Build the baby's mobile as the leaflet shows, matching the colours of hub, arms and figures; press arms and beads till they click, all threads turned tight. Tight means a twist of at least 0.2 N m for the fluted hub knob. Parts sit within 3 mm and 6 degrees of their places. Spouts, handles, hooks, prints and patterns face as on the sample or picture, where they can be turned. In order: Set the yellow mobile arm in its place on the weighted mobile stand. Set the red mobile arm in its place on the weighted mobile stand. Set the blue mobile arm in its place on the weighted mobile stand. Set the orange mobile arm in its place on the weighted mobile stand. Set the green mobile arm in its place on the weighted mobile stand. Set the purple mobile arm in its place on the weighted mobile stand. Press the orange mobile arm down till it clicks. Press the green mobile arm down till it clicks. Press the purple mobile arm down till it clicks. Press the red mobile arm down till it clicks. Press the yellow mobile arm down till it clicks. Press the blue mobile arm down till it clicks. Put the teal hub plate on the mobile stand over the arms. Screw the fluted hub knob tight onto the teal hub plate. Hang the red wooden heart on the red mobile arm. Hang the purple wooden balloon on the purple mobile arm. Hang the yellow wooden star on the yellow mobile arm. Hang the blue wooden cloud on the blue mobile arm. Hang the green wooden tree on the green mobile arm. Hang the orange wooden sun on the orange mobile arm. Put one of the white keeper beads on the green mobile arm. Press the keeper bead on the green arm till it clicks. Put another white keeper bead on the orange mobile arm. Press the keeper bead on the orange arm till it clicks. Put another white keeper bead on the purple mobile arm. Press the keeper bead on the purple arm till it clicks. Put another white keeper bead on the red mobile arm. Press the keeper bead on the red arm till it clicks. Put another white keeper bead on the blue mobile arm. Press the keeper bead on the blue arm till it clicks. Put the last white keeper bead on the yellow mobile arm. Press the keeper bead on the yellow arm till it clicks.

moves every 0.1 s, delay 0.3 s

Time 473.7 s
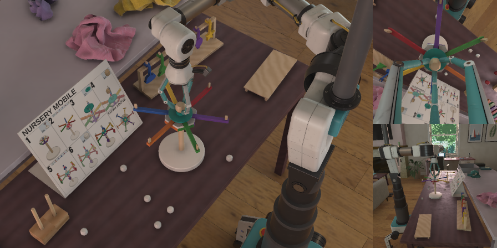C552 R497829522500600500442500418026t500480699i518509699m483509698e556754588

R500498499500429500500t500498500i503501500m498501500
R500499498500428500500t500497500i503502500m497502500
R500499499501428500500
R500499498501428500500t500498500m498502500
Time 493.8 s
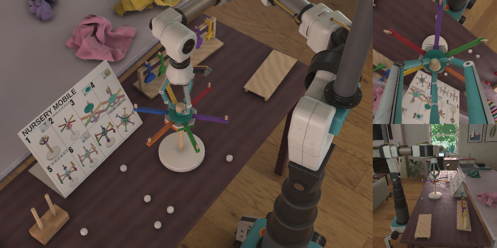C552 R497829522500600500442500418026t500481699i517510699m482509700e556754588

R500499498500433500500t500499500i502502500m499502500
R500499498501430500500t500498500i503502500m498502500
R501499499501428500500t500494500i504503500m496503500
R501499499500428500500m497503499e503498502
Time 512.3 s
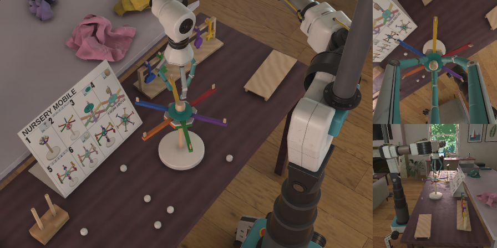C552 R496818533500600500596500472041t500472699i523513698m477513698e562750592

R495515563501510501500
R495517563501510501500
R496518562501510501500
R496518563501510501500e517506506
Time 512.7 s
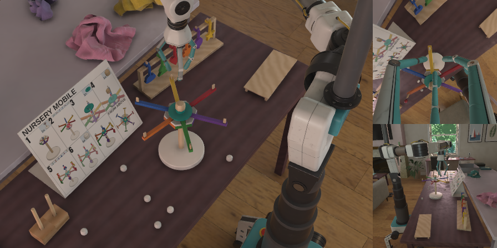C552 R495820552499600501593501462046t500470700i526515699m475515699e573752597

R495518562501510501500
R495518562501510501500
R496519562501510501500
R495519563501510501500
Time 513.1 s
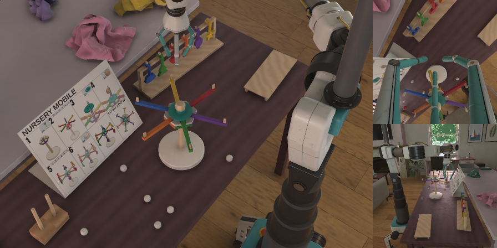C552 R493827577499600501587502450047t500470700i526515699m474515699e580755600

R496519562501510501500
R496520561502510501500
R496522557502510502500
R497528546502508501500
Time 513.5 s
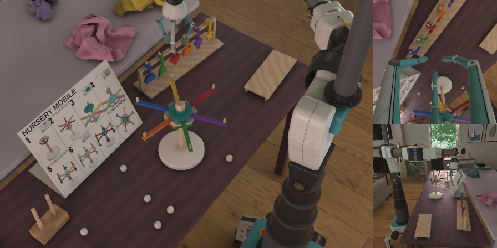C552 R492833599498600501580502440047t500470700i526515699m474515699e582757601

R497532532501505501500
R498529517
R499523507
R500512501
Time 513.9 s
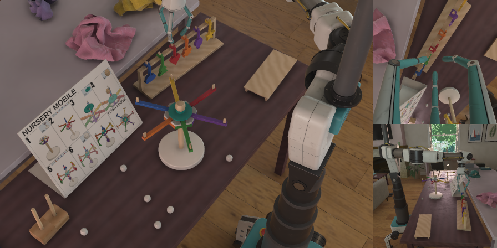C552 R491840617498600502574503432047t500470700i526515699m474515699e580761600

R501505499
hold
hold
hold
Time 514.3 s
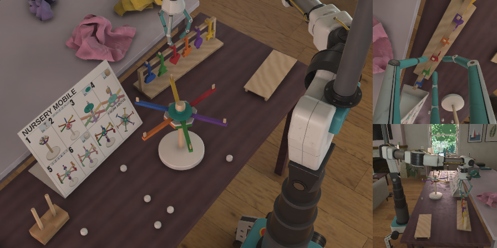C552 R490851624497600502572504430047t500470700i526515699m474515699e578765599

hold
hold
R500498498
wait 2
R501504498
R501512498501499501500
R501520497
R501524498
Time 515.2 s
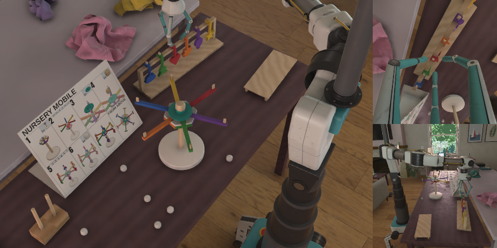C552 R490851624497600503572504430047t500470700i526515699m474515699e578765599

R500522498500499500500
R500517499
R500510498
hold
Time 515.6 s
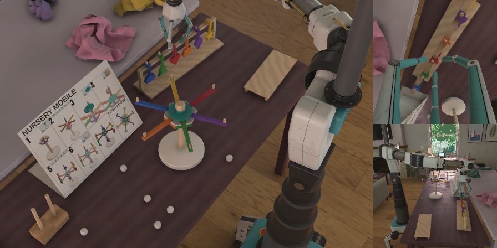C552 R490857624496600503572505431047t500470700i526515699m474515699e578768598

hold
Rt500503500i498499500m502499500
Rt500505500i496497500m504498500
Rt500505500
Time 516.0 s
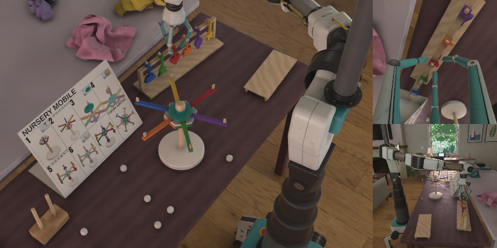C552 R490862624497600503573505431047t500470700i526515699m474515699e577770598

Rt500505500i496498500m504498500
Rt500505500i496498500m503498500
Rt500505500i496498500m503498500
Rt500501500i496498500m503498500
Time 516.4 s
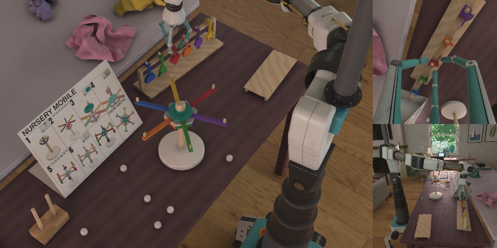C552 R490862624496600503573505431038t500475700i522513699m478513699e577770598

Ri496498500m503498500
Ri496498500m503498500
Ri496498500m503498500
Ri496498500m503498500
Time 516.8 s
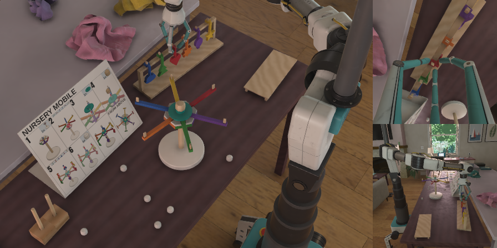C552 R490862624496600503573505431029t500478700i517510699m482511699e577770598

Ri496498500m503498500
Ri496497500m503498500
Ri496497500m503498500
Ri500499500m503498501
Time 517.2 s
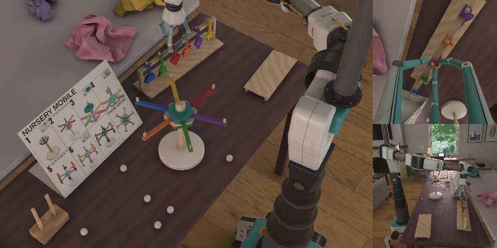C552 R490862624496600503573505431022t500478700i512507699m486508699e577770598

Ri501500500m503498501
Rm504498500
Rt500505499i493496498m504498498
Rt500510497i488493495m509495495
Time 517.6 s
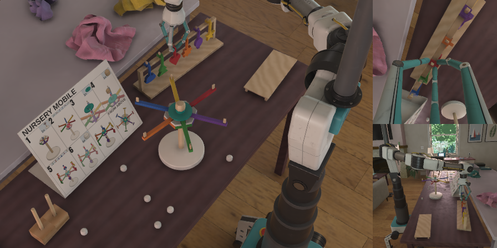C552 R490862624496600503573505431018t500478700i510506700m489506700e577770598

Rt500513496i485491494m511492494
hold
Ri488491495
Rt500511497
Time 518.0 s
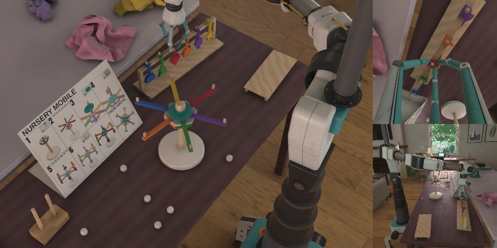C552 R490862624496600503573505431015t500479699i508506699m492505699e577770598

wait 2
R501492498
R501485498
R502477497
R504473495i489490495m510492496
R510470490
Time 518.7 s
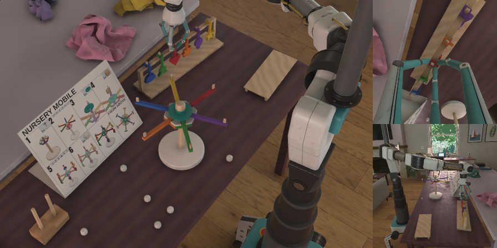C552 R490861624496600503573505431014t500479699i508506699m492505698e577770598

R516466485
R518456481500498500500
R519448479500495499500e523477508
R522451469500485499500e525478508
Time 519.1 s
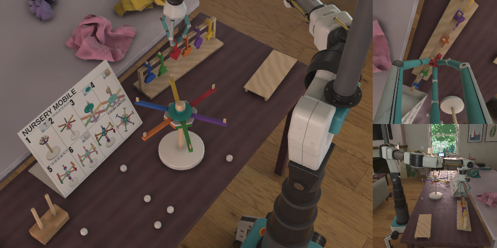C552 R491852622496600503573505431014t500479699i508506699m492505699e580767599

R528461458500474498500m509491496
R533472448500466498500
R535476444500462498500
R536479443500461497500
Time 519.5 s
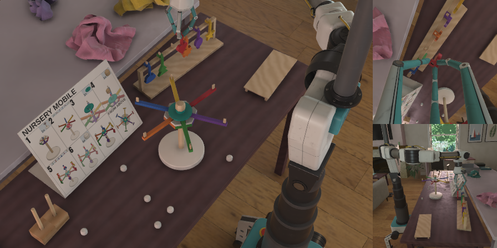C552 R498837614496600504579505439014t500479699i508506699m492505699e588759602

R535480443499461497500
R536480443499461497500i490489495
R536480443499461498500
R536480443499461498500e518494501
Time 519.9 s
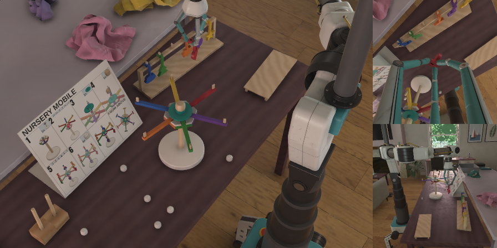C552 R510829596497600503598504479014t500479699i508506699m491505699e599756604

R535480442499461498500e515492501
R534481442499461498500
R530486442499462499500
R518497447499470499500
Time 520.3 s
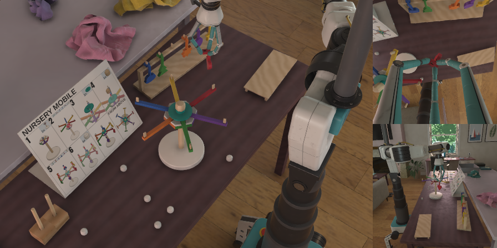C552 R521823576498600501597502524014t500479699i508505699m491505699e606754605

R504507455499479499500
R493513468499489499500
R490512479
R493508489i491490496m509491496
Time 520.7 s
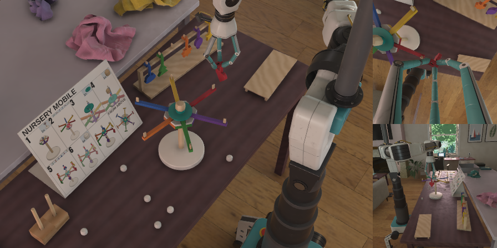C552 R530819558498600500579501561014t500479699i508505699m491505699e606752605

R497504494
hold
hold
hold
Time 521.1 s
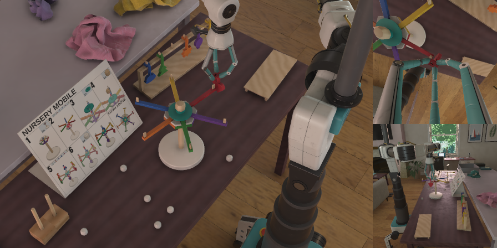C552 R527823551499600500575501566014t500479699i508505699m492504699e599754604

hold
R499506497500501501500
R497513495500502501500
R497518495500502501500
R497518496500502501500
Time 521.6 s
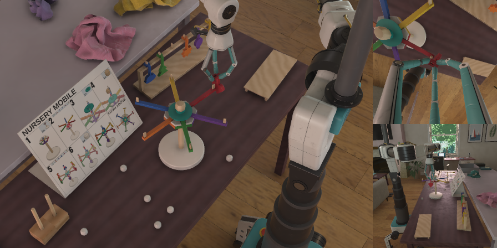C552 R527824551499600499575501566014t500479699i508505699m492504699e598754604

R498517497e502504500
R499515498
R499513498t499512496i492489495m508491496
R500512498
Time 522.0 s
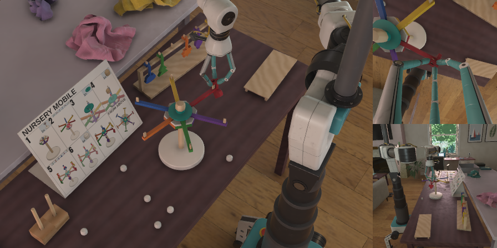C552 R526830550498600499577502564014t500479699i508505699m492505699e597756604

R500508498
hold
hold
hold
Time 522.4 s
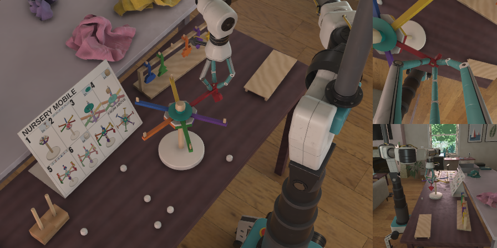C552 R526834550498600499577502564014t500479699i508505699m492505699e597758604

Rt500506498i496495498m504495498
Rt500499500i499500500m500500501
Ri501500500m499500500
Rt500498500i501500500m499500500
Rt500498500i502500499m498500499
Rt500497500i503501499m497501499
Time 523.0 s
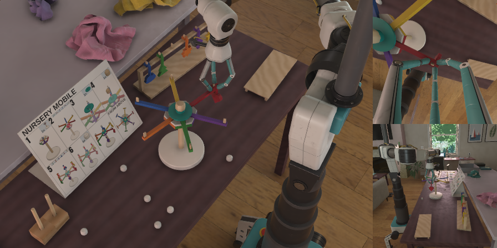C552 R526835550498600499577502564015t500479699i509506699m491505699e597758604

Rt500490501i513506500m487507500
Rt500485501i515508501m485508501
Rt500485501i511506501
Rt500489500m495503500
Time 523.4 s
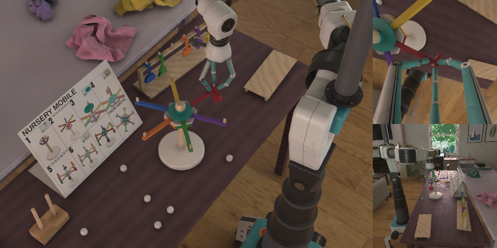C552 R526835550498600499577502564019t500477699i510507699m490507699e597758604

Rt500494500
hold
Rt500500501
Rt500502500
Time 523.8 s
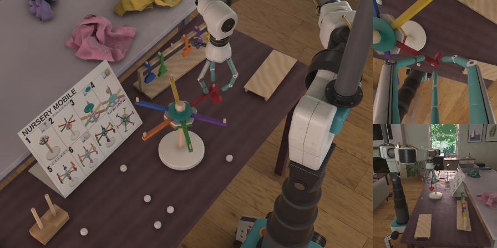C552 R526835550498600499577502564052t500461699i525514700m475515700e597758604

Rt500503500
Rt500504500
Rt500504500
Rt500504500
Rt500504500
hold
Rt500503500
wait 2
R500496499
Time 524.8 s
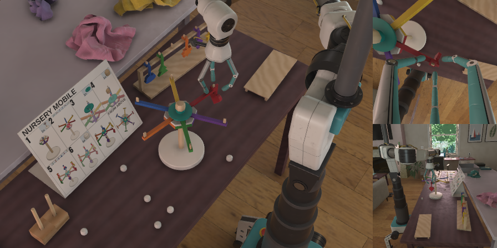C552 R526835550498600499577503564050t500465700i525515700m474515699e597758604

R500490499
R500483498
R500478498
R500476502500502500500t500502500
R499477509500505500500t500501500i501500500
R496484524500511500500t500501500i499499500m501499500
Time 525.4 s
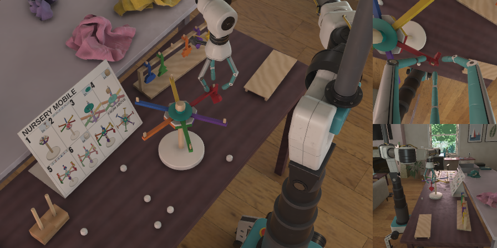C552 R526834550498600499577502564049t500466700i525515700m474515699e598757604

R494494541500518500500t500503500i501500500m500500501
R492504554500524500500
R492509562500528500500t500502500i501501500m499500500
R491510564501529500500
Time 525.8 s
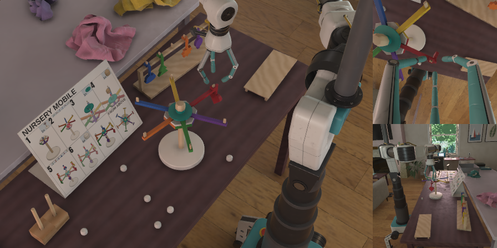C552 R525826553497600499580503560048t500467700i525514700m474515699e599755604

R491510564501529500500
R491510564501529500500e514500501
R491510565501529501500
R491510565501529501500
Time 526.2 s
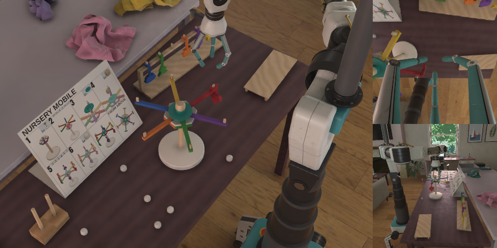C552 R522828573498600499594503533047t500470700i526515700m474515700e607756605

R491510565501529501500
R491510564501529501500
R491510564501529501500
R491510564501528501500
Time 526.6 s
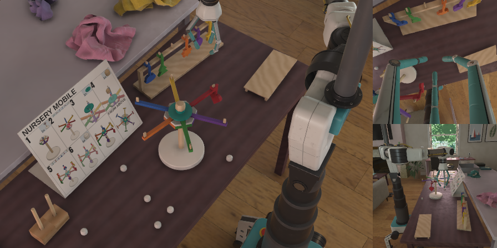C552 R519832595498600500600502500047t500470700i526515700m474515700e610756605

R491509564501528501500
R491510564501528501500
R491512563502529501500
R492519554502525501500
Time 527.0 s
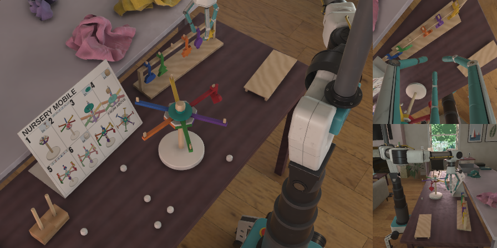C552 R516836618497600501594503466047t500470700i526515700m474515700e607758605

R494526541502519501500
R496529524501511501500
R498525512
R499516503
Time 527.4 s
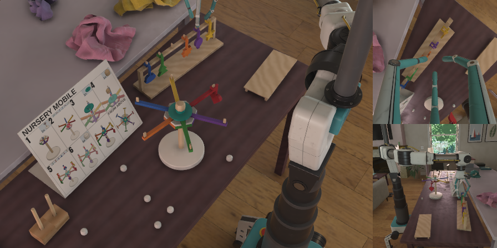C552 R513840640497600502578504438047t500470700i526515700m474515700e598760604

R500508499
R500502498501500500500
hold
hold
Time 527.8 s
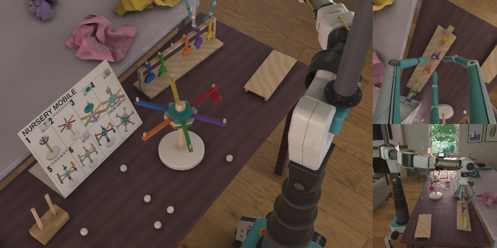C552 R512850647497600503572504430047t500470700i526515700m474515700e594764603

hold
R502505499
R503512500
R504521501500499500500
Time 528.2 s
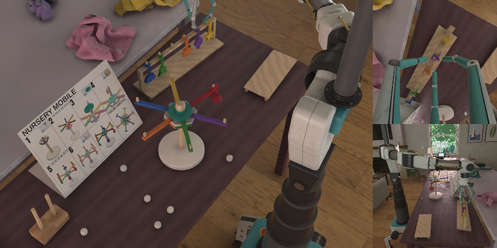C552 R512851647497600503572505430047t500470700i526515700m474515700e593765603

R503524501
R502522500
R501518499
R501510499
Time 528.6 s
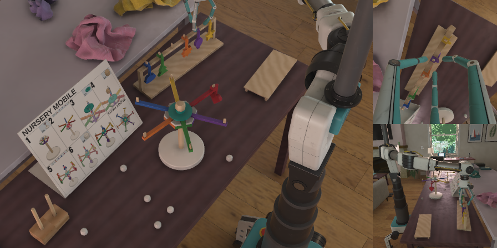C552 R513855647497600503572504431047t500470700i526515700m474515700e593766603

hold
hold
R500499498t500503500i497498500m503499500
Rt500505500i495497500m505498500
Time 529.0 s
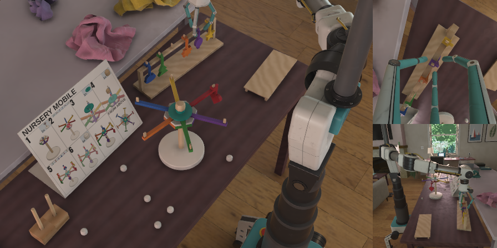C552 R513862648497600503572504431047t500470700i526515700m474515700e592770602

Rt500505500
Rt500505500i495497500m504498500
R501498498t500505500i495497500m504497500
Rt500505500i495497500m504497500
Rt500505500i495497500m504497500
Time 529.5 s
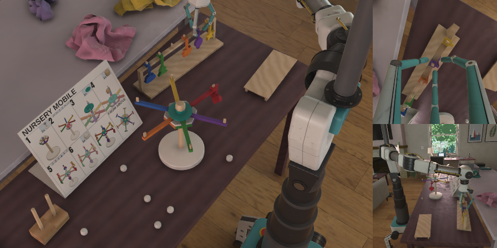C552 R513862648497600503572505431039t500474700i522513700m477513699e592770602

Rt500501500i495497500m504498500
Rt500500499i495497500m504498500
Ri495497500m504498500
Ri495497500m504498500
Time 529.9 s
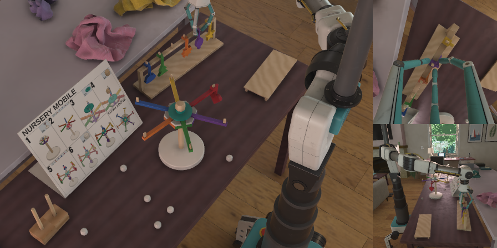C552 R513862648497600503572505431026t500480700i516509700m483510699e592770602

Rt500500501m504498500
Ri499499499m504498500
Rt500501500i498498499m501500500
Rt500506498i492495497m505497498
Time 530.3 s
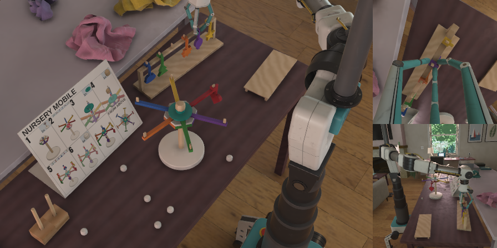C552 R513862648497600503572504431019t500479699i511507700m488507699e592770602

Rt500509496i488492495m509494496
Rt500505498i493495497m505496498
Rt500506498i493494497m506495497
Rt500507498i492493497m507495497
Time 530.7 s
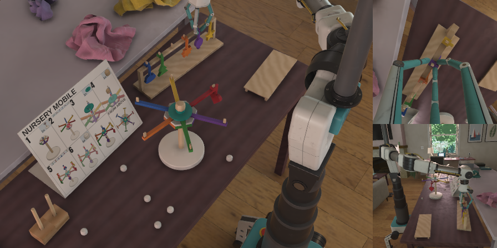C552 R513862648497600503572504431018t500478700i510506700m489507700e592770602

Rt500508498m508494497
Ri492492497
Rm507494497
hold
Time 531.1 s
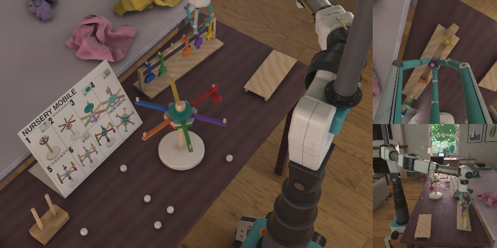C552 R513862648497600503572504431015t500479699i508506699m490506699e592770602

R500494498
R500488498
R501480498
R502475497
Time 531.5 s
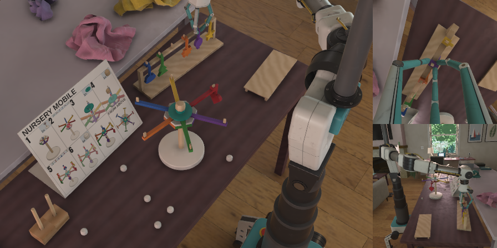C552 R513862648497600503572504431015t500479699i508506700m491506699e592770602

R506471493
R513468486e520484505
R517461485i493491496
R517449490
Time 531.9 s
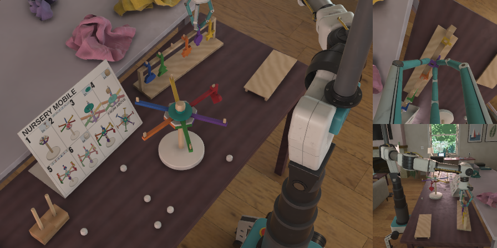C552 R513856647497600503572505431015t500479699i508506700m491506699e594768603

R514445506500499500500
R511448526500497500500
R511454542499496499500
R511457550499496499500
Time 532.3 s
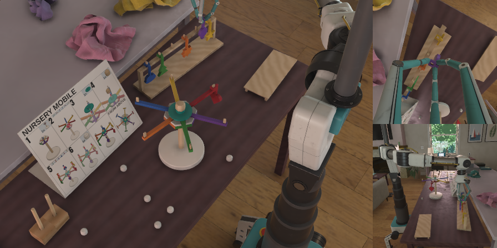C552 R518845644497600504572505431015t500479699i508505700m491505699e602761604

R509453543500496499500m506494497
R507444527501495499500
R506446500501495499500t500510497i492491496m507493497
R507457471501495500500t500509498i493492497m506494498
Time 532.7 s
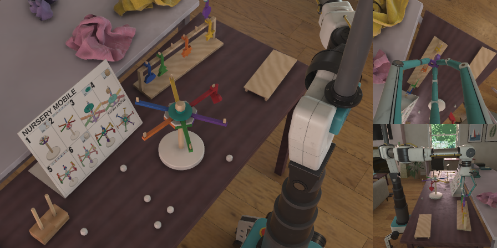C552 R522827658497600502575504434015t500479699i508505700m491505699e599756604

R509475448500495500500
R511489436500495499500
R510498431499495499500t500510497i493491496m506494497
R510502429499495499500t500512497i492490496m508493496
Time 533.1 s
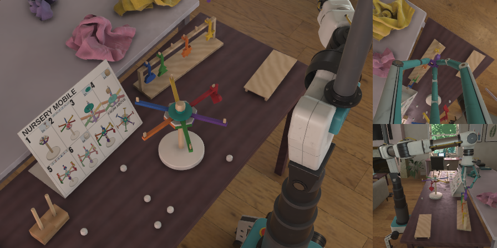C552 R524812660497600503578504438015t500479699i508505700m491505699e598749604

R510503428499496499500t500513496i490490495m509492495e529504500
R511502428499496500500t500512496i489489494m509491495e527502499
R510502429499496500500e521501499
R510503429498495499500i490489495
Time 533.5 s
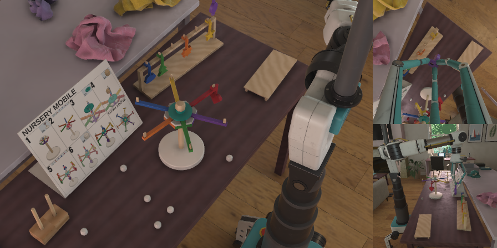C552 R527810635497600503582504443014t500479699i508504700m491505699e611750605

R510503429498495499500
R510503430499496499500
R511502430499496500500t500511497i493491496m506494497
R510502430499496500500t500509498i495493497m504495498
